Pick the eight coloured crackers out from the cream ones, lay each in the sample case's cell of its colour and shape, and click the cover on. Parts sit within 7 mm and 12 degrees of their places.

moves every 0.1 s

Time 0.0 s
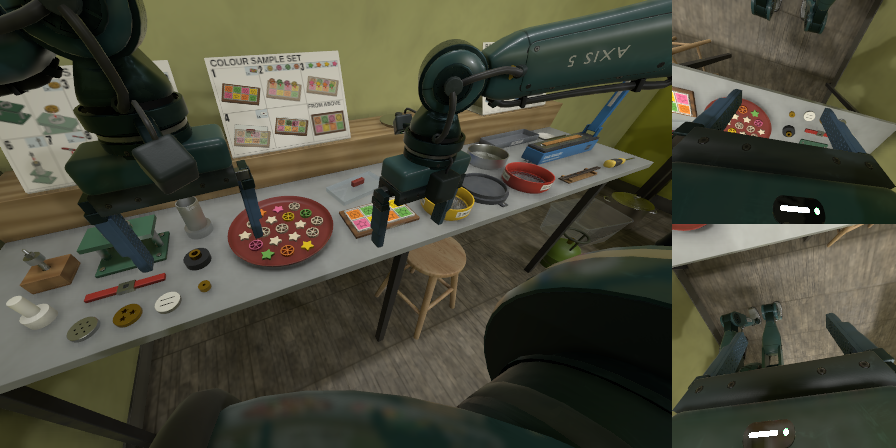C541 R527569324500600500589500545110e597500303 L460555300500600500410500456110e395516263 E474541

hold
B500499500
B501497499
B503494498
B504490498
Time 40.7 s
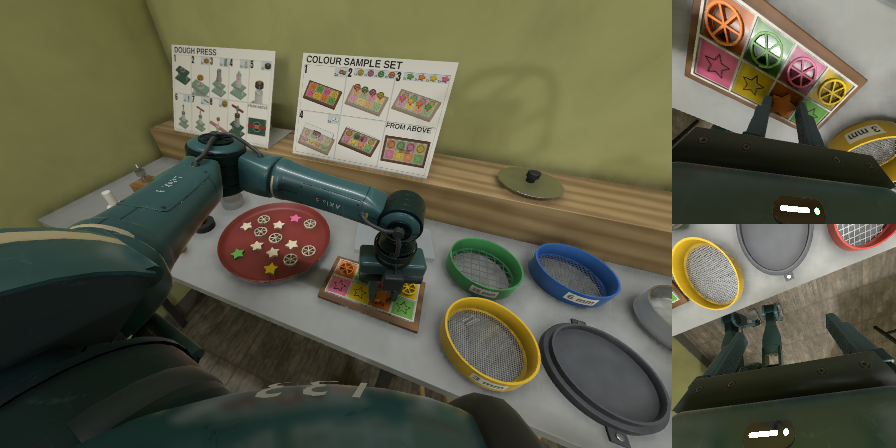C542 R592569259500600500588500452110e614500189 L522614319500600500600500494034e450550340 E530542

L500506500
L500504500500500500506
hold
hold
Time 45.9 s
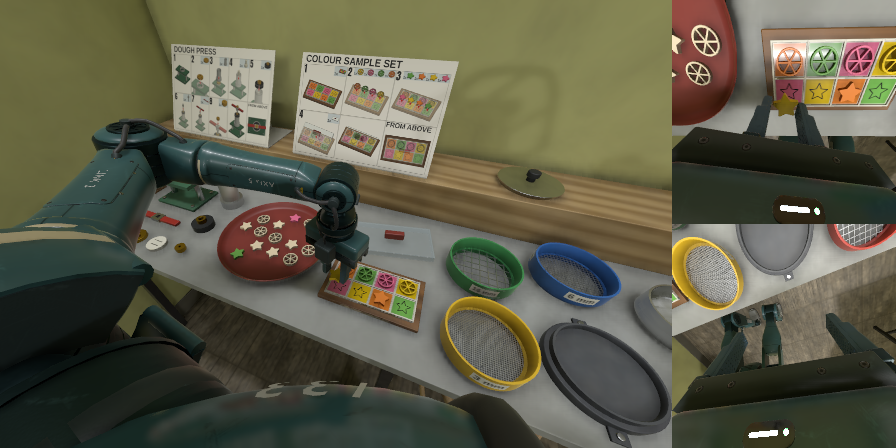C542 R592569259500600500588500452110e614500189 L498607328499600500582501442034e423544335 E530542

L541509486500508499500
L524512492
L510510497
L504505499
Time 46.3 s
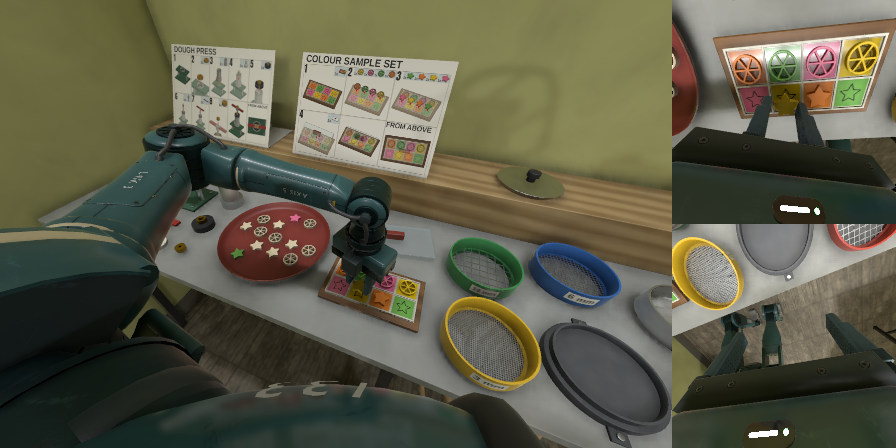C542 R592569259500600500588500452110e614500189 L510611324500600500577500437034e437547339 E530542

L501501500
hold
hold
L500504500
L500508500
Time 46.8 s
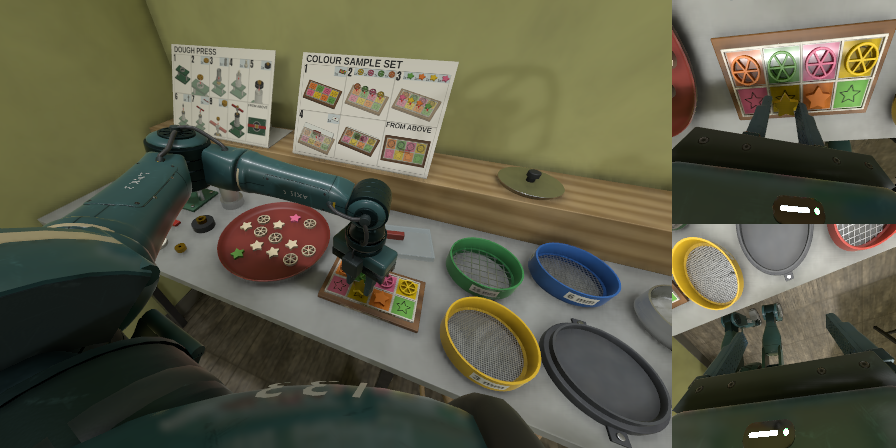C542 R592569259500600500588500452110e614500189 L510612324500600500577500437034e437547339 E530542

L500509500
L500508500
L500506500
L500504500500500500506
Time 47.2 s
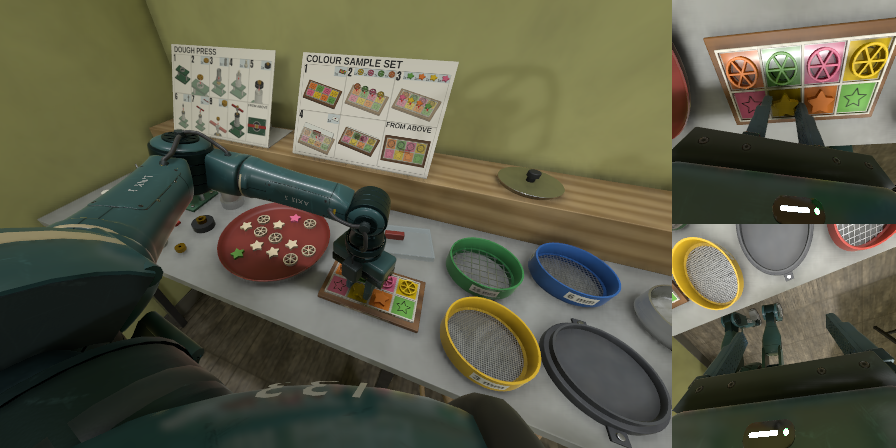C542 R592569259500600500588500452110e614500189 L510615324500600500577500437034e437549338 E530542

hold
hold
hold
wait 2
L500491500
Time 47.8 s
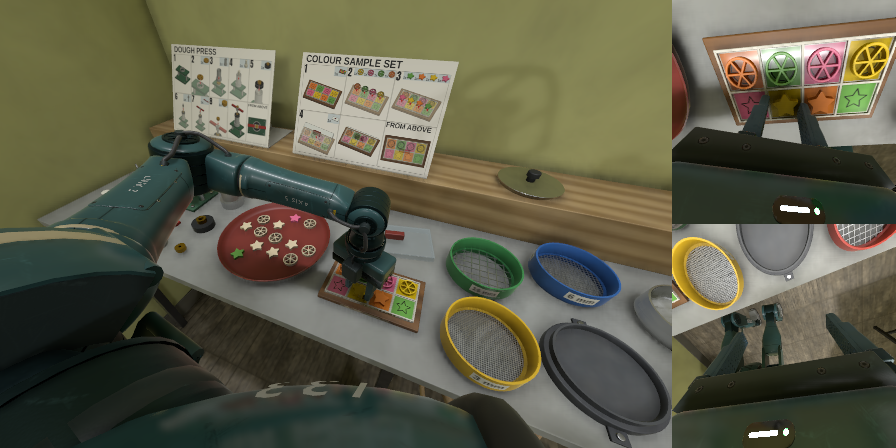C542 R592569259500600500588500452110e614500189 L510615324500600500577500437040e437549338 E530542

L498481503
L488478518500498500500
L477483533500495500500
L469491545500493500500
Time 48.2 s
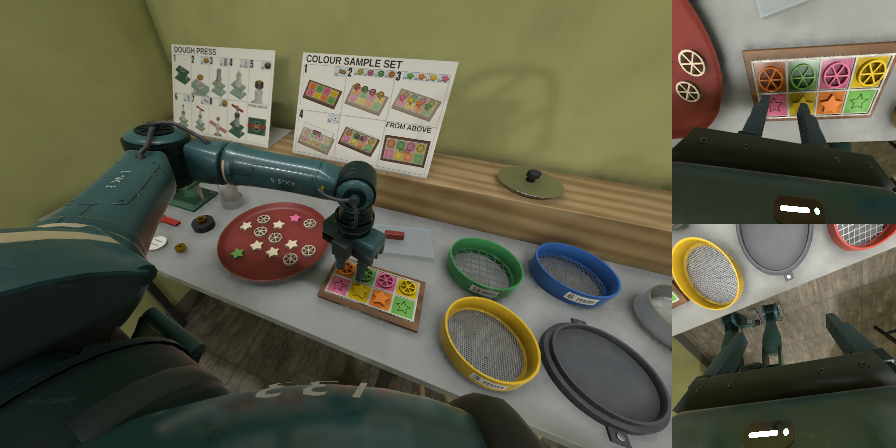C542 R592569259500600500588500452110e614500189 L504608333500600500580500440040e431545337 E530542

L466497550500493500503e467492490
L465499552500493500500e472494490
L464500552500492500500
L464501552500492501500
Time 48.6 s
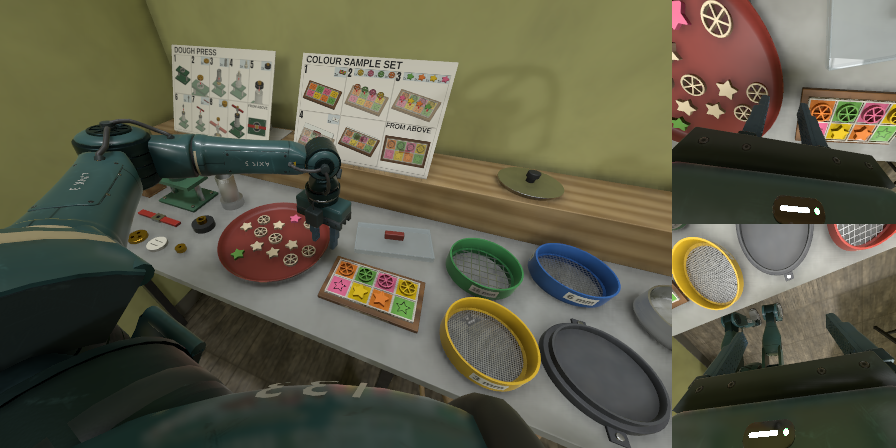C542 R592569259500600500588500452110e614500189 L491608352501600500585499448040e418544333 E530542

L464500552500492501500
L465500551500493500500
L465501551500493500500
L467504548501493500500
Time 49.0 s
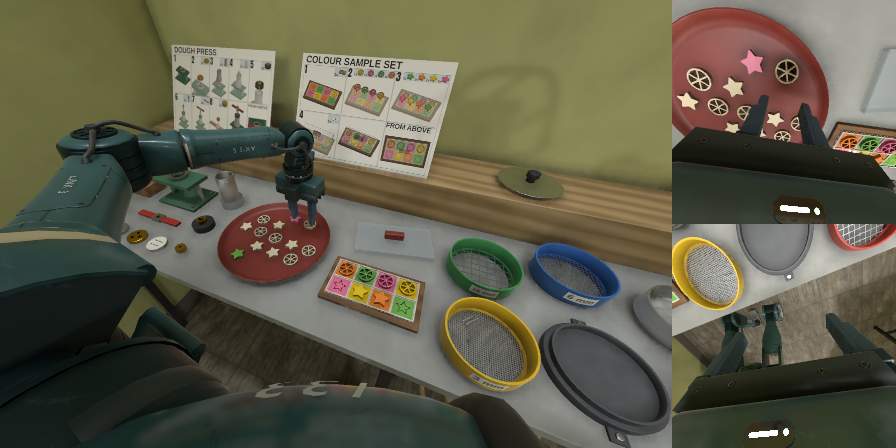C542 R592569259500600500588500452110e614500189 L475608376501600499591499459043e415544331 E530542

L470508543501494501500
L480512530
L490514517
L496511507
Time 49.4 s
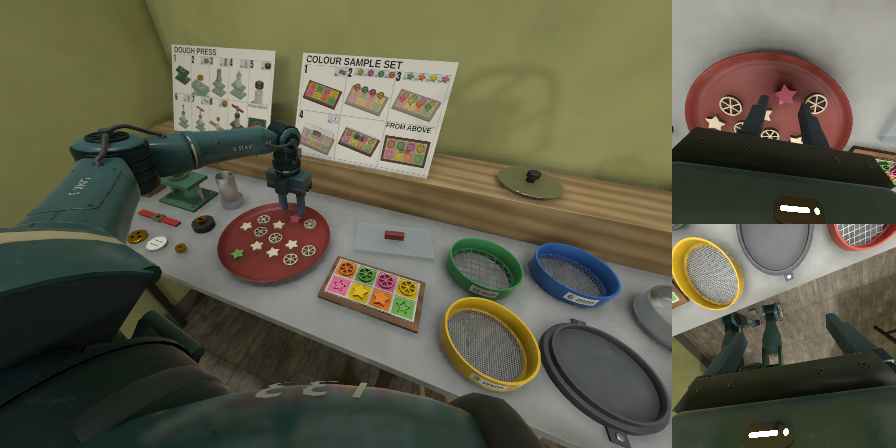C542 R592569259500600500588500452110e614500189 L468612387500600499593500462043e417546332 E530542

hold
hold
L501500500
hold
hold
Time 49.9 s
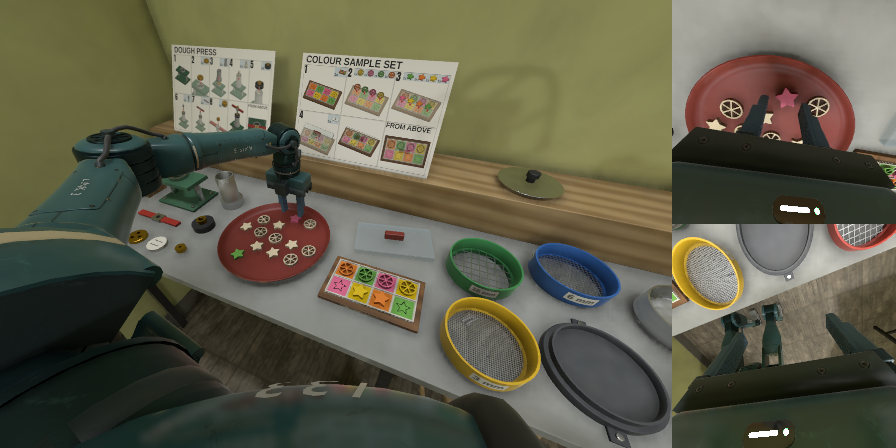C542 R592569259500600500588500452110e614500189 L467613387500600500593500462043e417547332 E530542

L501506500500499500500
L502511500
L501513500
L501511500
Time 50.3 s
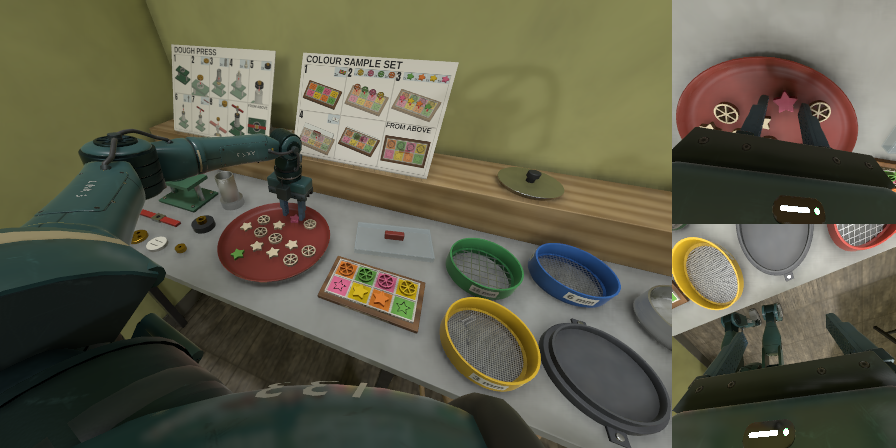C542 R592569259500600500588500452110e614500189 L468617387500600500593500463043e418548333 E530542

L500509500
L500506500
hold
L500501500
L500500500500500500488
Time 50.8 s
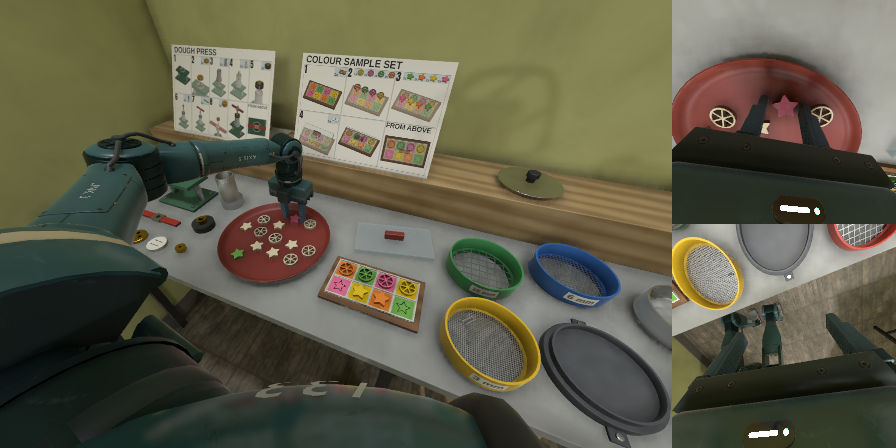C542 R592569259500600500588500452110e614500189 L468619387500600500593500463043e418549333 E530542

hold
hold
L500500500
hold
hold
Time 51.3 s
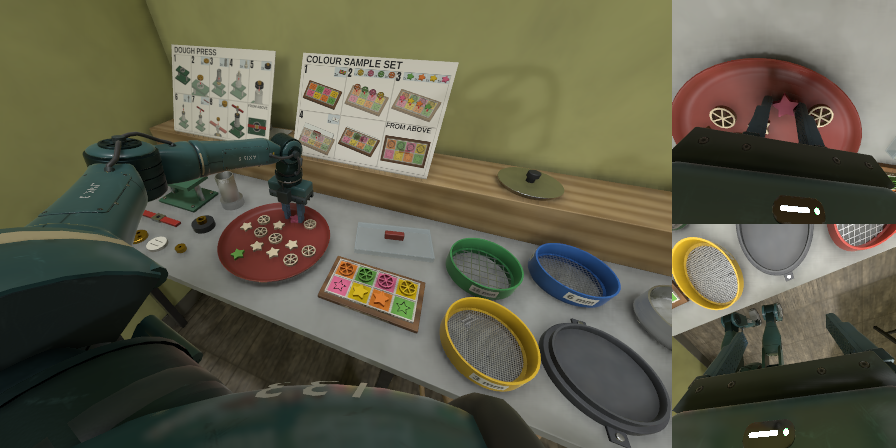C542 R592569259500600500588500452110e614500189 L468619387500600500593500463034e418549333 E530542

L500489500e499493500
L501478498e496488499
L508470485500502499500
L517472469500505500500
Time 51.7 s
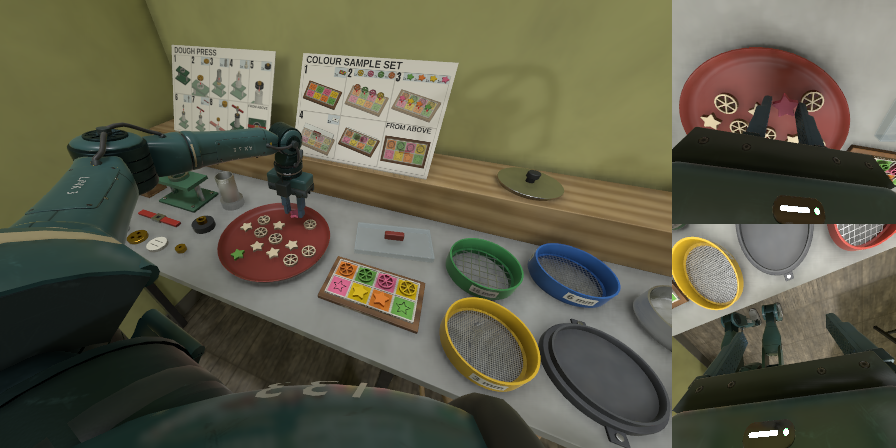C542 R592569259500600500588500452110e614500189 L470611383501600500592500461034e416545332 E530542

L525481454500507500500
L530493445499509500500
L531499442499510500500
L532500441499510500500
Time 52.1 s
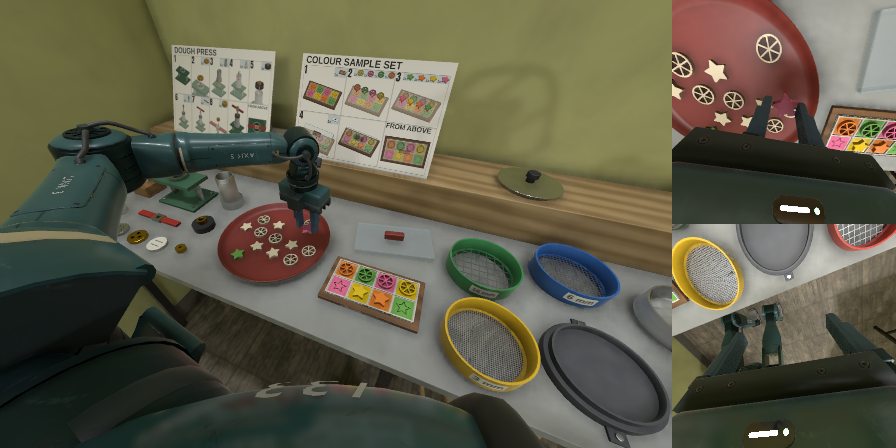C542 R592569259500600500588500452110e614500189 L482607361500600501586500450034e413544330 E530542

L533500440499509500500
L533501440499509500500e516499508
L531503443500509500500
L529505447500508499500
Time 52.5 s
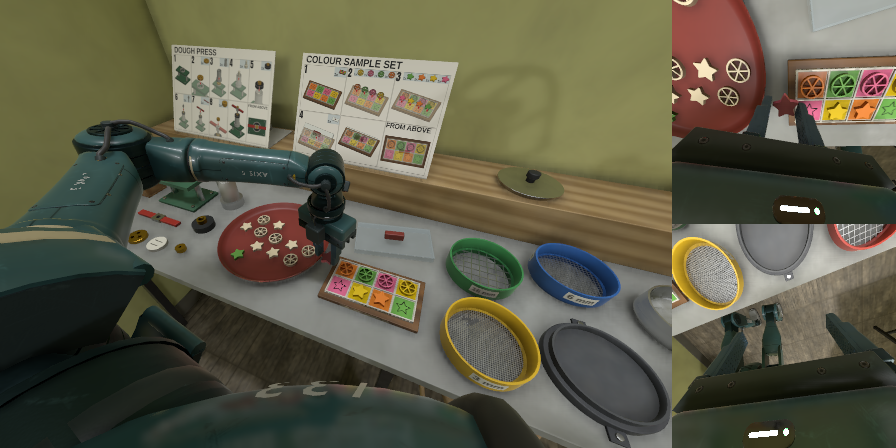C542 R592569259500600500588500452110e614500189 L494608337500600501579501439034e419544333 E530542

L521510461499505499500
L512512477
L505510490499501500500
L502505496
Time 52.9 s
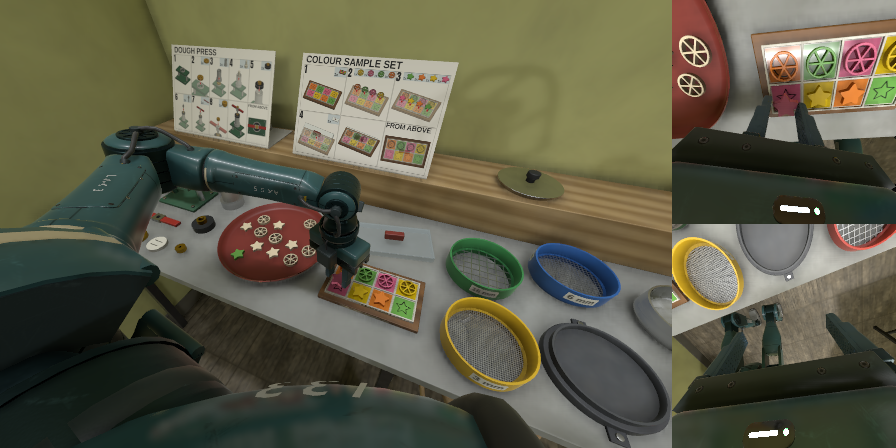C542 R592569259500600500588500452110e614500189 L499612328500600500577500436034e424546335 E530542

hold
hold
hold
L501504501
L501507501
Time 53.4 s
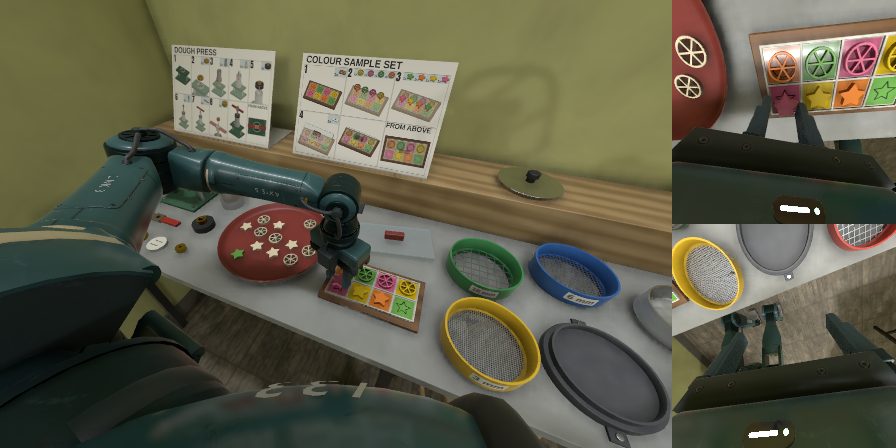C542 R592569259500600500588500452110e614500189 L499613328500600500577500436034e425547335 E530542

L500509500
L500508500
L500506500
L500504500500500500515
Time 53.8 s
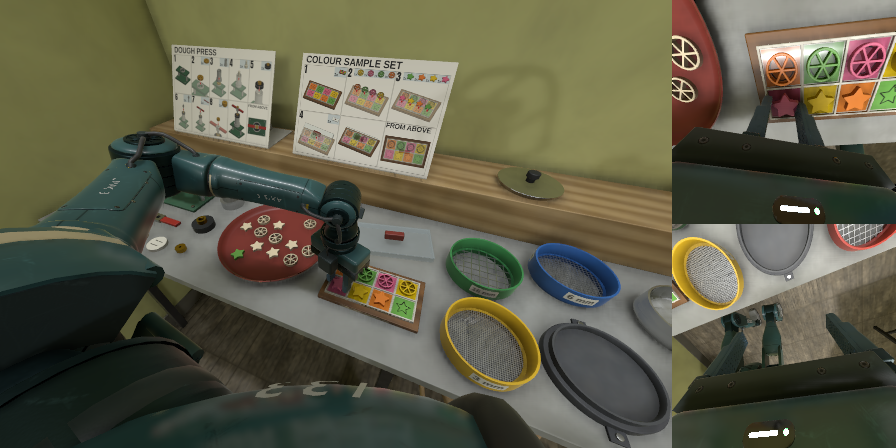C542 R592569259500600500588500452110e614500189 L499616328500600500577500436034e425548335 E530542

L500502500500500500506
hold
hold
hold
hold
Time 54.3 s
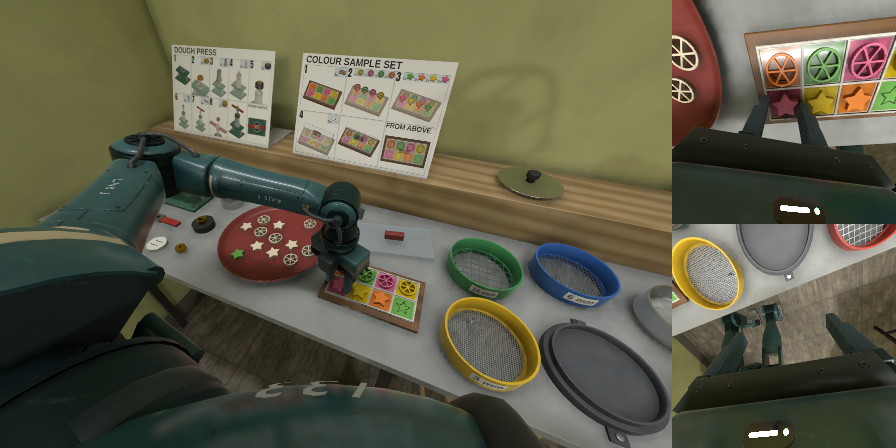C542 R592569259500600500588500452110e614500189 L499616328500600500577500436040e425549335 E530542

L499490500
L496480502500499500500
L479478509500498500500
L459483516500496500500
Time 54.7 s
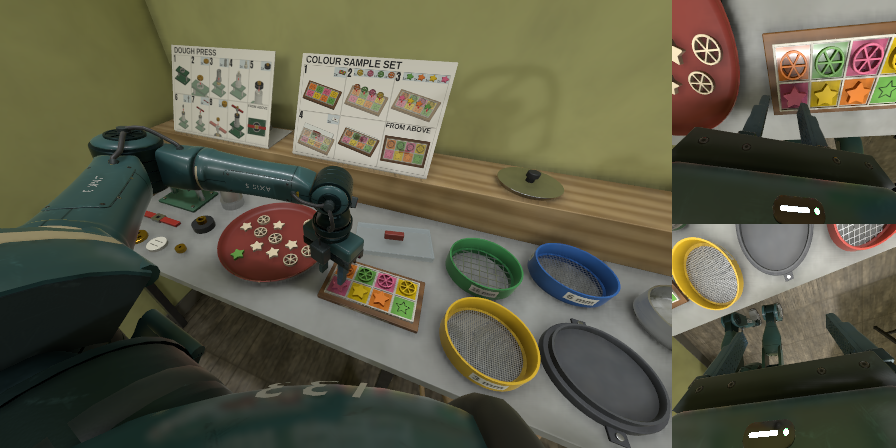C542 R592569259500600500588500452110e614500189 L494609331500600500578500438040e421546334 E530542

L445491521500495500500
L440497522500494500503
L439500523500494500500
L439500523500494501500
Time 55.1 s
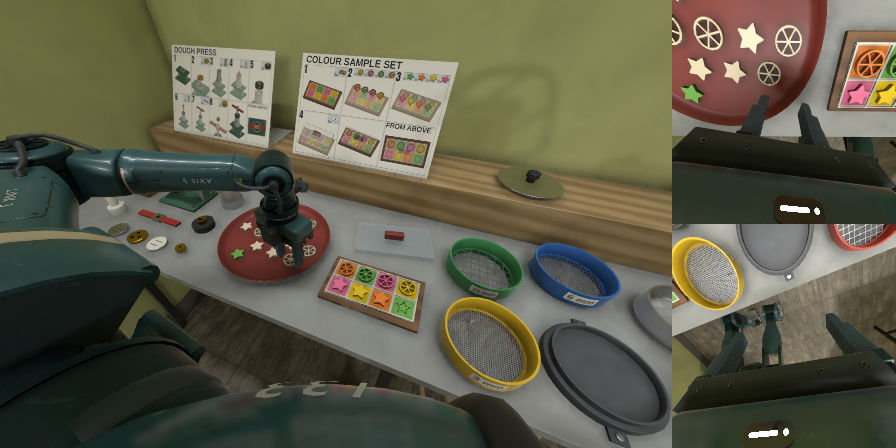C542 R592569259500600500588500452110e614500189 L472608339501600500583499444043e399544321 E530542

L439500523500494501500
L439501523500494501500
L442504522500495500500
L448508520500496500500
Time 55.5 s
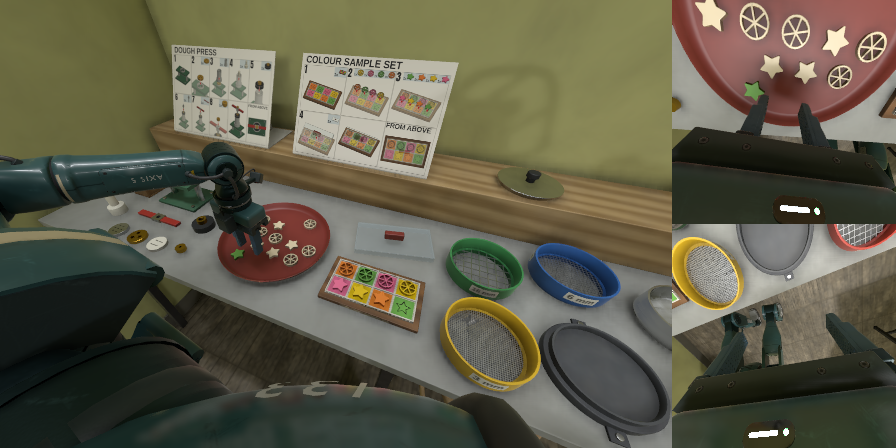C542 R592569259500600500588500452110e614500189 L445609349501600500587499451043e386542306 E530542

L463512514
L479514508500499501500
L492511503
L497505501
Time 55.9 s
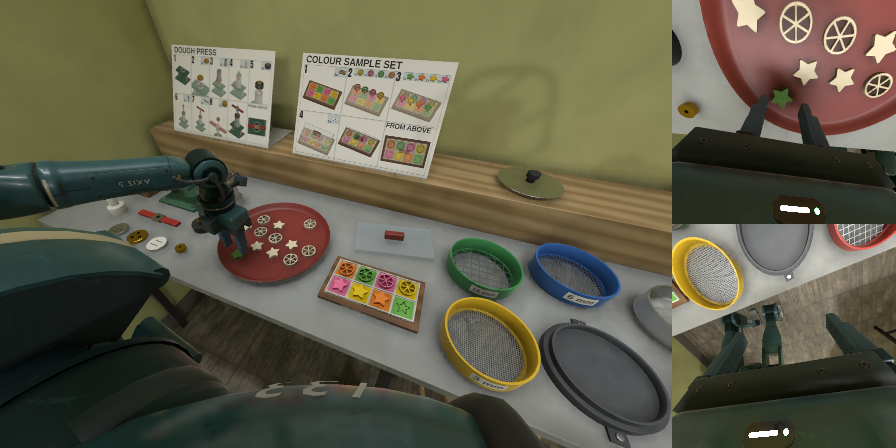C542 R592569259500600500588500452110e614500189 L437613352500600500588500453043e383542302 E530542

L500501500
hold
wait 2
L500505500
L499510501
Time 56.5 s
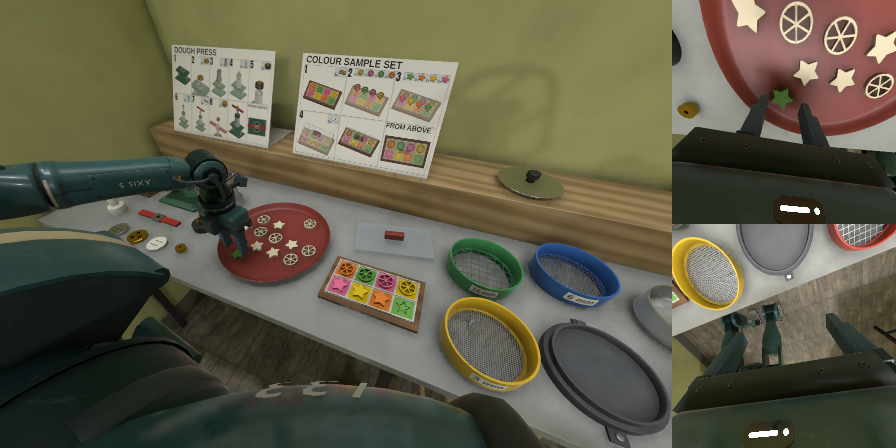C542 R592569259500600500588500452110e614500189 L437614353500600500588500453043e384542302 E530542

L498513501
L499511501
L500508500
L500506500500499500500
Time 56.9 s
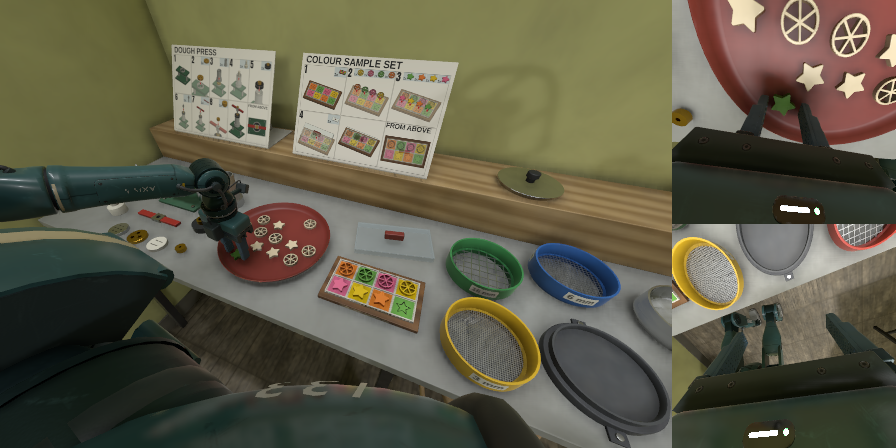C542 R592569259500600500588500452110e614500189 L437619353500600500588500453043e384542303 E530542

L500503500
hold
hold
L500500500500500500488
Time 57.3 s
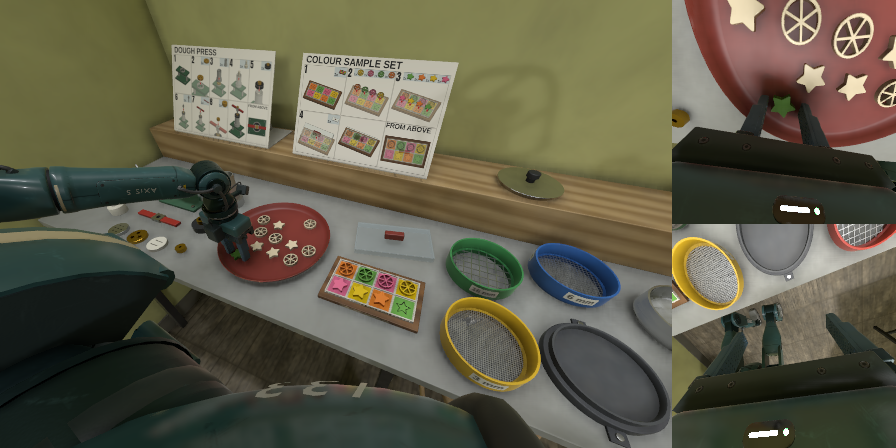C542 R592569259500600500588500452110e614500189 L437619353500600500589500453042e384542303 E530542

hold
hold
hold
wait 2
L500489500
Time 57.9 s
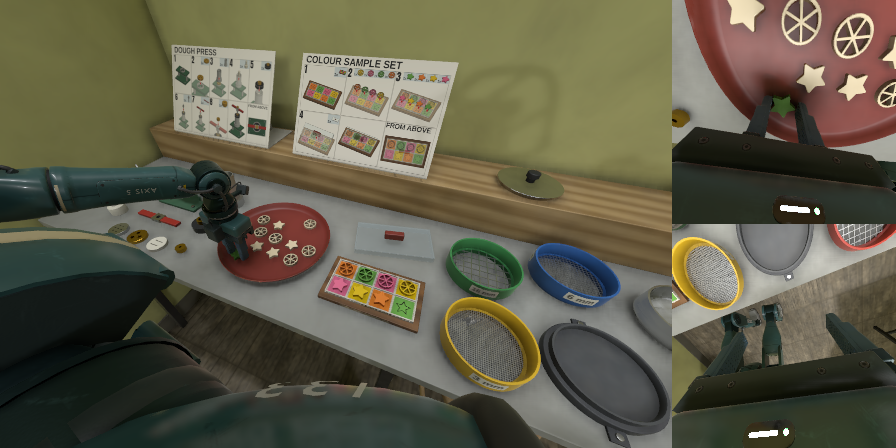C542 R592569259500600500588500452110e614500189 L437619353500600500589500454034e384542303 E530542

L503477499
L519470493500498500500
L537472486500495500500
L555482480500493500500
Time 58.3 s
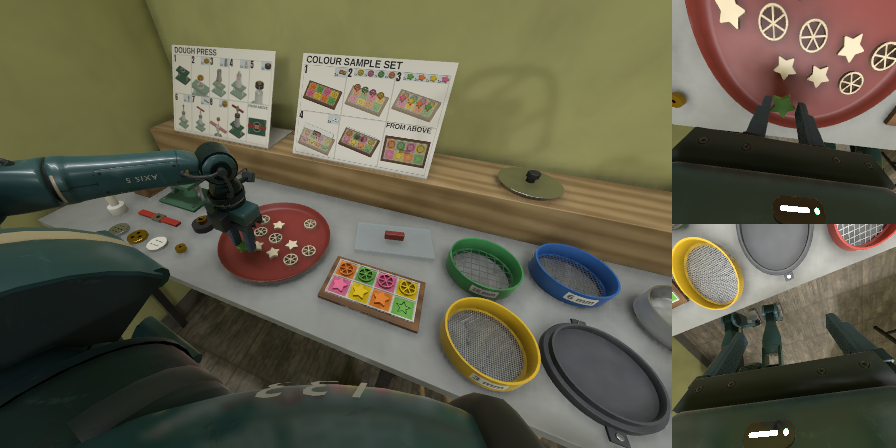C542 R592569259500600500588500452110e614500189 L446608349500600500591500458034e385542304 E530542

Re500499500 L564493476500492500500e527501535
L569499474500491500500
L569499474500491499500
L569501473500491499500
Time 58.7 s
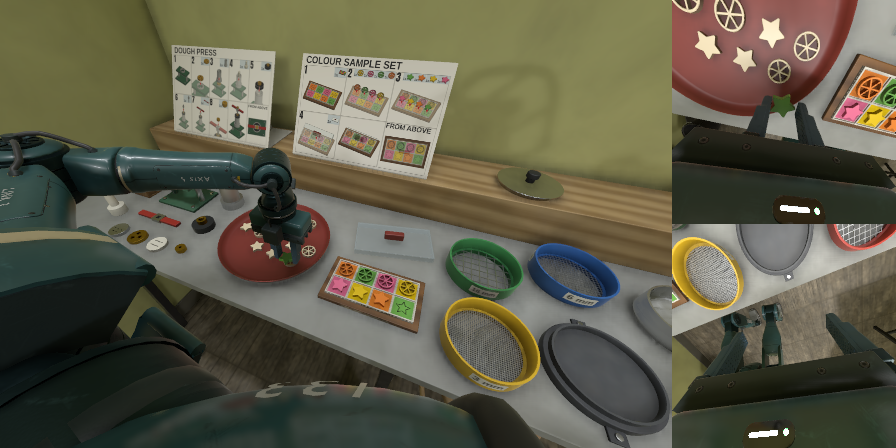C542 R592569259500600500588500452110e614500189 L474607338500600500595500469034e399543320 E530542

L570501473500491499500e557504540
L570500473500490500500e565501537
L568500474500490500500
L569500473500491499500
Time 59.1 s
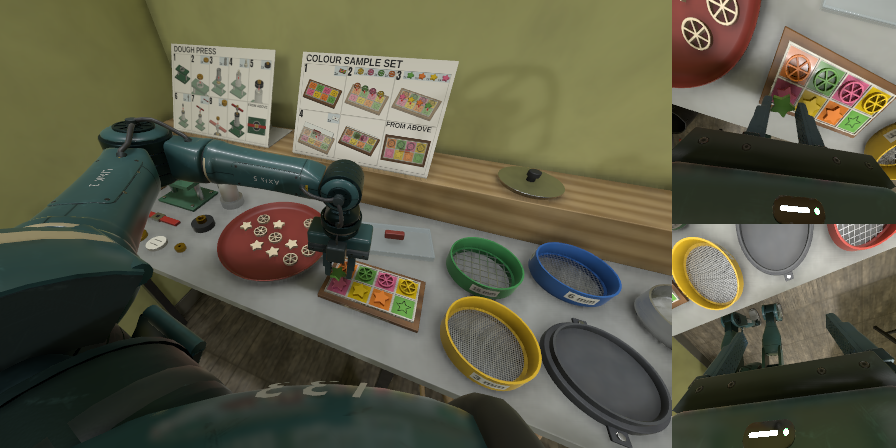C542 R592568259500600500588500452110e614500189 L503607327499600500598501482034e425544336 E530542

L569500473500491499500
L566502474501492499500
L560505476501493499500
L542510483500495499500
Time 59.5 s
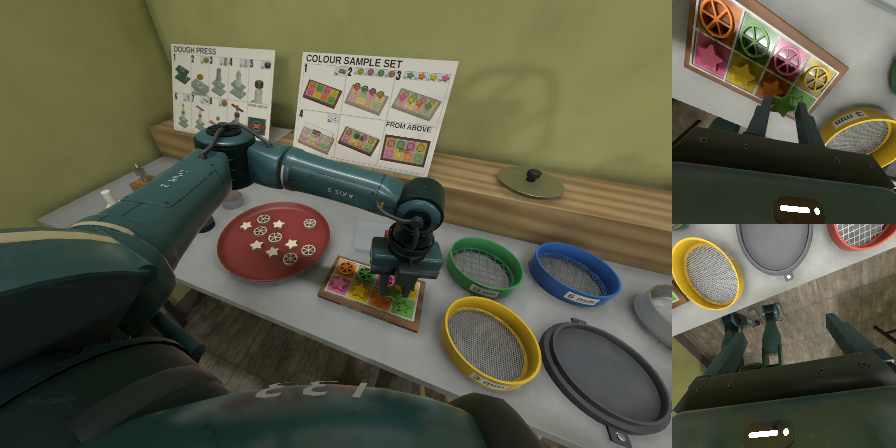C542 R592568259500600500588500452110e614500189 L526607318499600500600501492034e455546340 E530542

L525513491
L510510497
L504505499
hold
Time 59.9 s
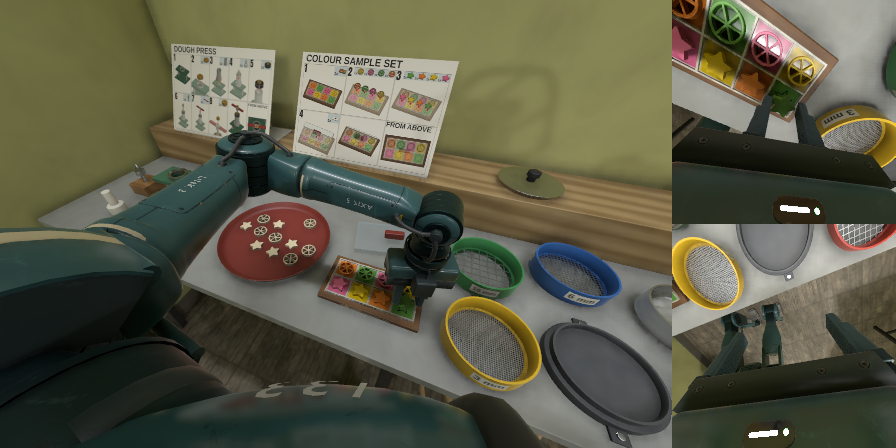C542 R592568259500600500588500452110e614500189 L533611315500600500600500494034e462549339 E530542

hold
hold
L499503500
L499507500
L499509500
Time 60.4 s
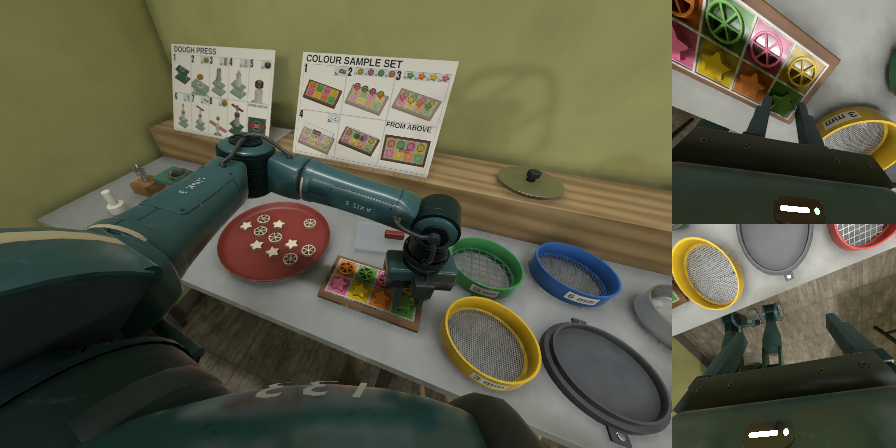C542 R592568259500600500588500452110e614500189 L533613315500600500600500494034e462550339 E530542

L499508500
L500506500
L500504500500500500506
L500502500
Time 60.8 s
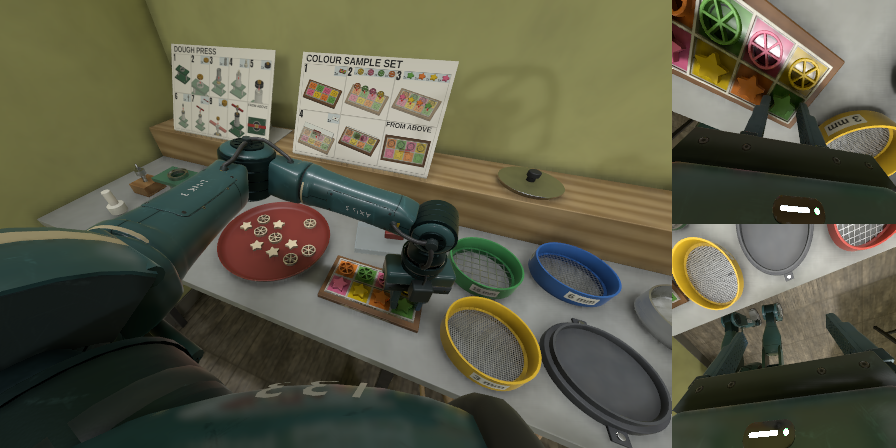C542 R592568259500600500588500452110e614500189 L533615315500600500600500494037e462551339 E530542

L500501500
hold
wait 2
L500491500
L500481501500501500500
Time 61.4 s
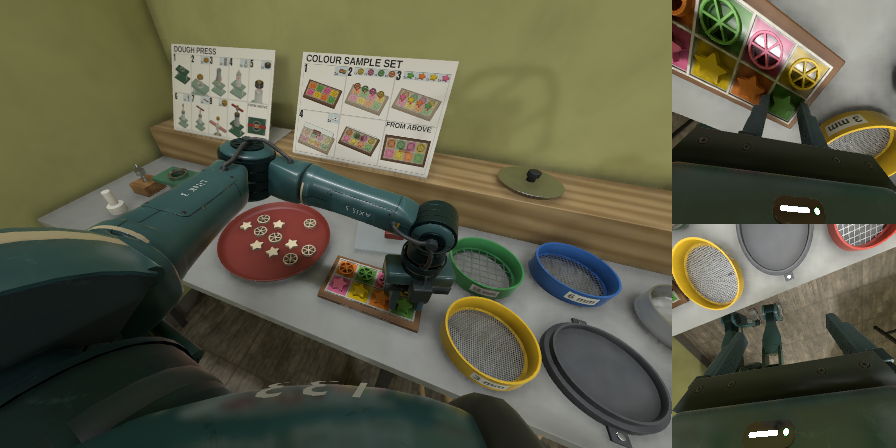C542 R592568259500600500588500452110e614500189 L533614315500600500600500494040e462551339 E530542

L501468507500506500500e498480502
L501463515500514500500
L502471528500526500500
L501486539499537501500
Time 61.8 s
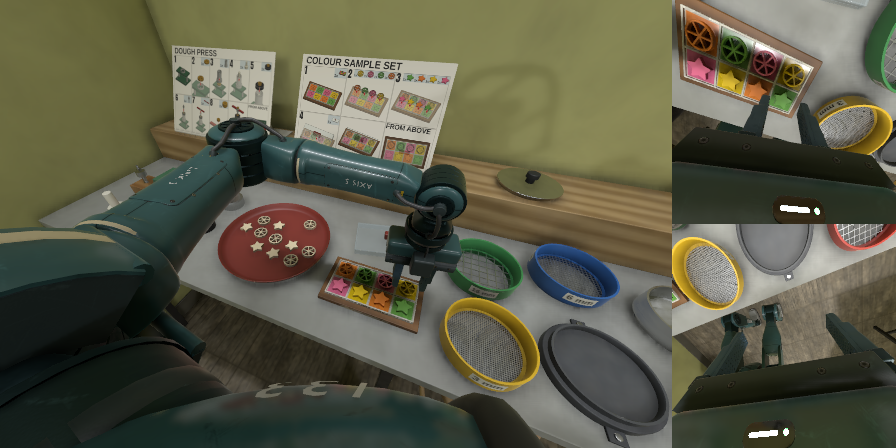C542 R592569259500600500588500452110e614500189 L533603319501600500598500480040e460544339 E530542

L502495545499543501500
L501499546500545500497
L501501545500546500500
L501500546500546500500
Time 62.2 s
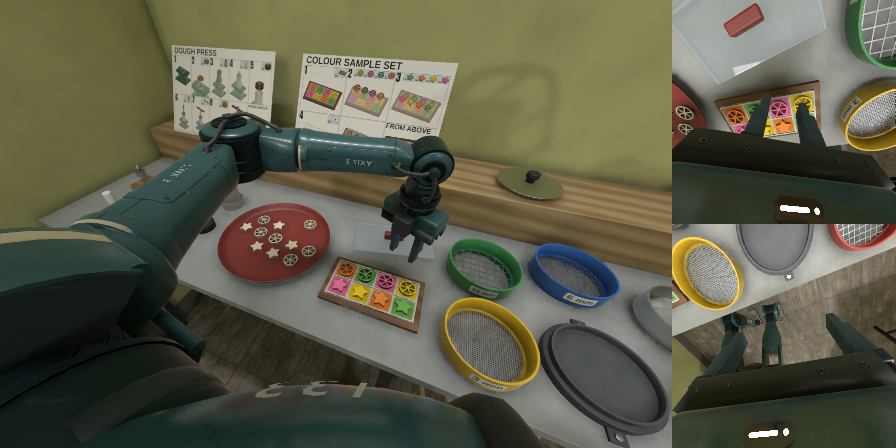C542 R592569259500600500588500452110e614500189 L534601340500600500563500422037e458543340 E530542

L502500545500545500500
L502501544500544500500
L502503541500541500500
L501506535500535500500
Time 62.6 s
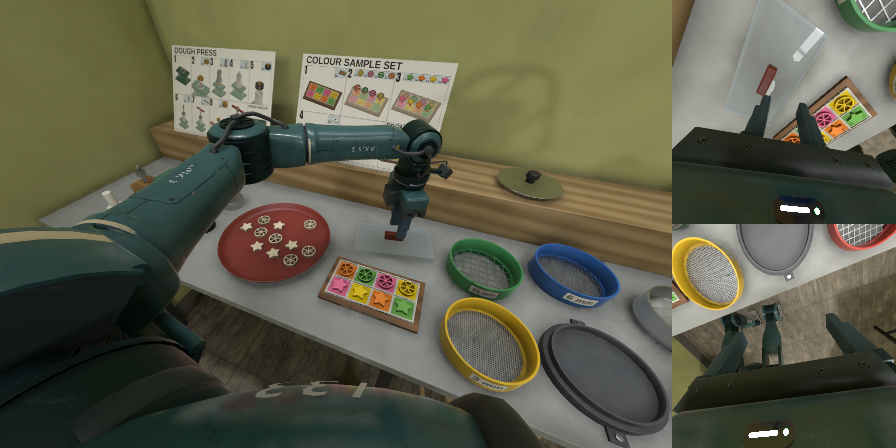C542 R592569259500600500588500452110e614500189 L535602358500600499506499400037e462544339 E530542

L501510523500523500500
L501513510501511500500
L500510503501504500500
L500505501
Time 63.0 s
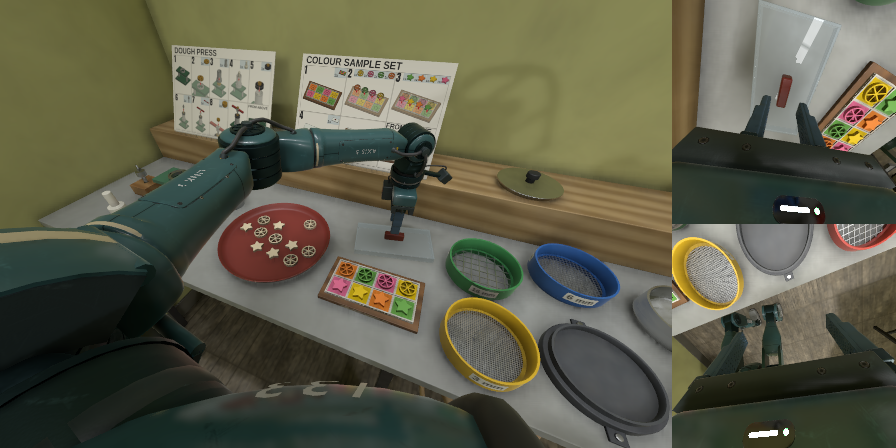C542 R592569259500600500588500452110e614500189 L535606364500600500485500401037e464546339 E530542

hold
hold
hold
L502510500
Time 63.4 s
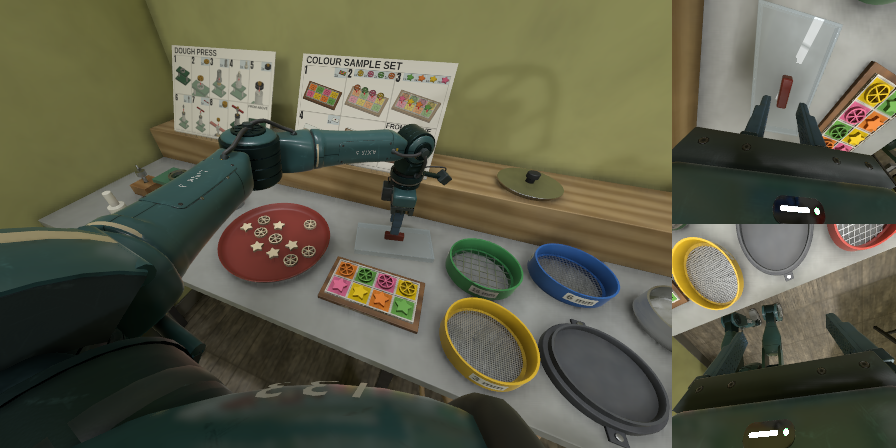C542 R592569259500600500588500452110e614500189 L535606364500600500484500401037e465546339 E530542

L505519500
L504522500
L502518500
L500513500
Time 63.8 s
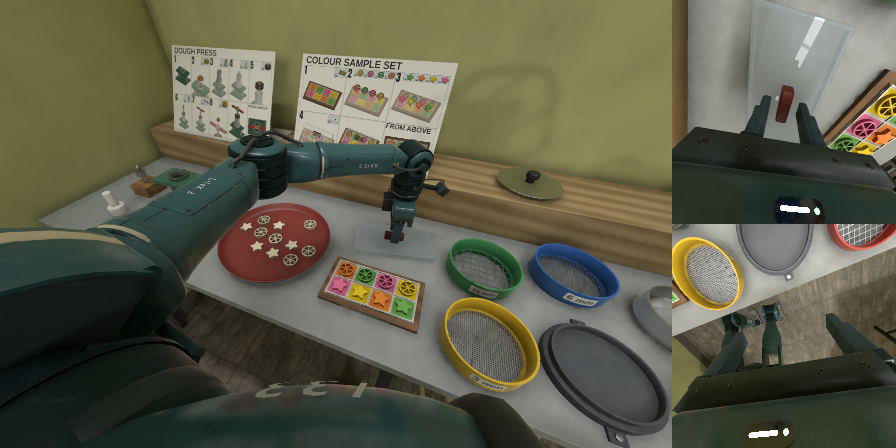C542 R592569259500600500588500452110e614500189 L536615365500600500484500401037e467550338 E530542

L500509500
L500505500
hold
hold
L500499500500500500471
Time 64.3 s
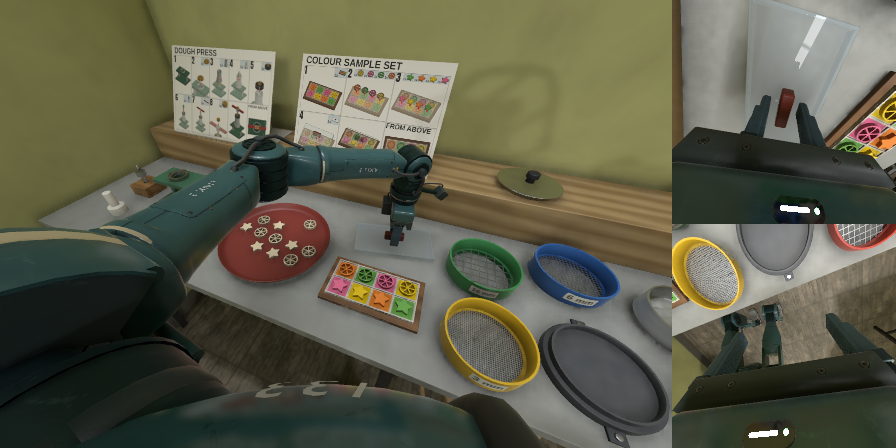C542 R592569259500600500588500452110e614500189 L536617364500600500484500401037e467551338 E530542

hold
L500500500
hold
hold
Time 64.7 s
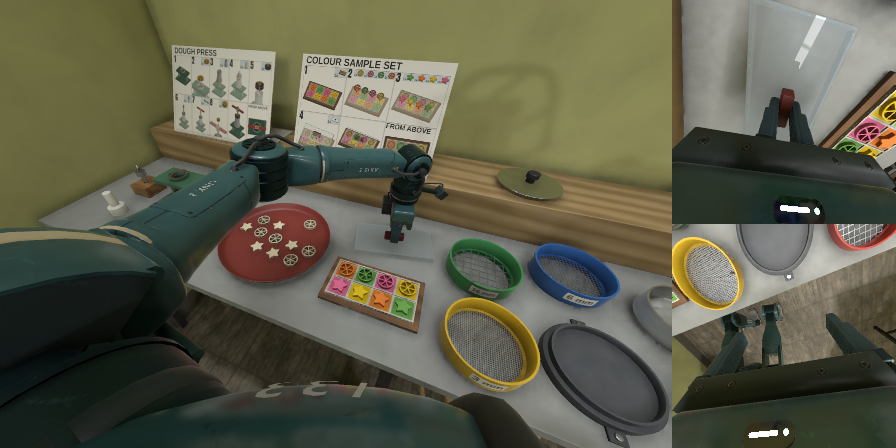C542 R592569259500600500588500452110e614500189 L536616365500600500484500401015e467551338 E530542

hold
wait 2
L500490500
L500479499
L498463495
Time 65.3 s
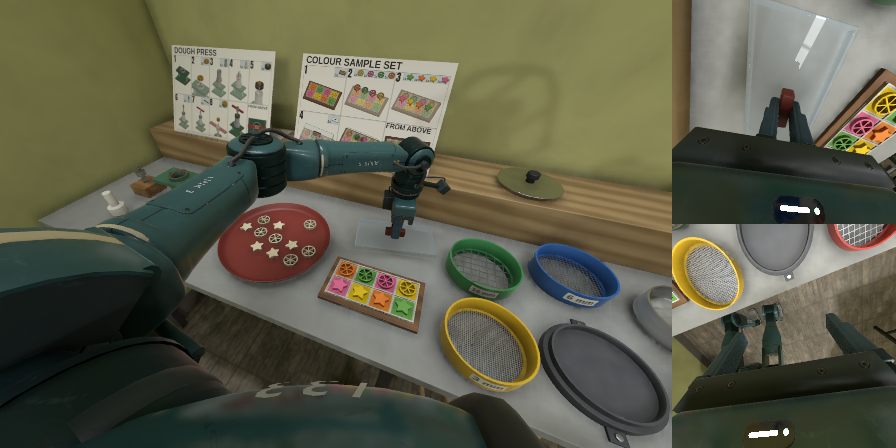C542 R592569259500600500588500452110e614500189 L536611364500600500484500401015e466549338 E530542

L493455488500502500500
L483463473500505500500
L474481456500509500500
L469494447499510500500
